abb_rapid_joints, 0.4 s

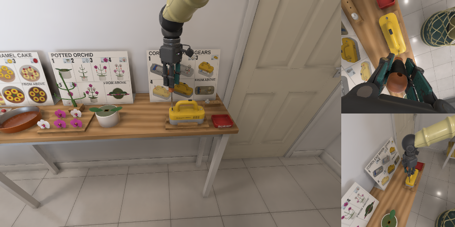R joints 153 -10 26 87 -4 -64 144, 723 102 235, 0 0 -100, -91 41 0, 30. Torso joints 503. Camera 135 14 514, 78 12 -61, 16 -99 0
MoveAbsJ [153.0,-9.7,26.3,87.2,-4.1,-64.4,143.8], vmax, fine, tool0;
g_MoveTo 30.0;
Set_torso [502.7];

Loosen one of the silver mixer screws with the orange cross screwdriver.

MoveAbsJ [148.3,-1.6,36.7,87.8,-18.6,-66.1,105.7], vmax, fine, tool0;
g_MoveTo 21.1;
Set_torso [501.3];
